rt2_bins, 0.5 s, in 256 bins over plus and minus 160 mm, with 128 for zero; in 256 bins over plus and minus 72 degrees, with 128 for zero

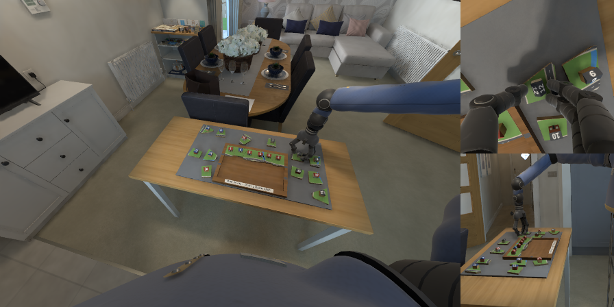R 716 -434 46, 0 0 -100, -66 -75 0, 34, tips 0 -29 177, 15 27 178, -15 27 178. Base. Camera 134 -10 765, 64 -1 -77, -2 -100 -1

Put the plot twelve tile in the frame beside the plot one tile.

0 128 128 126 128 128 128 216 128 132 129 128 124 128 128 124 128 128 128 128
